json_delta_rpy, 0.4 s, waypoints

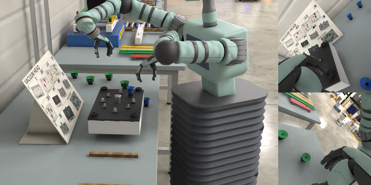R 469 -287 216, 0 0 -100, -99 -17 0, 44, tips 13 11 104, 20 67 105, 5 67 105. L 344 -36 157, 0 1 -100, -99 13 0, 49, tips 13 -8 105, 20 -70 106, 5 -70 105. Base. Camera 1005 1497 750, -35 -86 -37, -93 38 0

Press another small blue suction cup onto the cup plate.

{"right": {"position": {"x": 0.5, "y": -4.3, "z": 1.1}, "rotation": {"roll": -0.3, "pitch": 0.0, "yaw": 0.1}, "thumb": {"thumb_x": 0.1, "thumb_y": 0.1, "thumb_z": 0.0}, "index": {"index_x": 0.0, "index_y": 0.2, "index_z": 0.0}, "middle": {"middle_x": -0.1, "middle_y": -0.5, "middle_z": -0.2}}, "left": {"position": {"x": -17.5, "y": -44.8, "z": -49.8}, "rotation": {"roll": -0.8, "pitch": -0.2, "yaw": -10.6}, "thumb": {"thumb_x": 0.1, "thumb_y": 0.3, "thumb_z": 0.0}, "index": {"index_x": 0.0, "index_y": -0.2, "index_z": 0.0}, "middle": {"middle_x": 0.0, "middle_y": -0.2, "middle_z": 0.0}}, "base": {"forward": 0.0, "left": -0.1, "turn_left": 0.0}}
